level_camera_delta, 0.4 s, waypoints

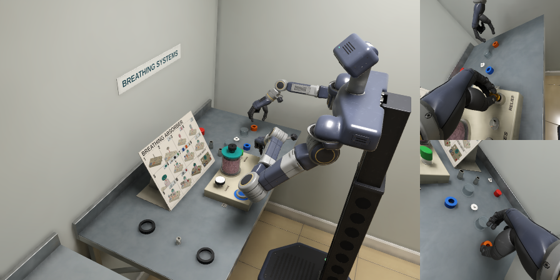R 310 1000 1718, 0 100 -1, -100 0 -6, 49, tips 15 15 124, 24 79 125, 7 79 125, -10 40 66, -22 39 59. L 302 1009 1389, -4 99 11, 24 12 -96, 0, tips 16 -40 124, 24 -55 125, 5 -53 125, -10 -43 56, -22 -42 51. Base. Camera 1928, 2 56 83, 100 -3 0

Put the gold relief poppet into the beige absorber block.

R500500500500500500501t500499500i500500500m500500500r500501500l500500499 L500509500501500501500t500487495i498506498m500507497r500500500l500500500 B500500500
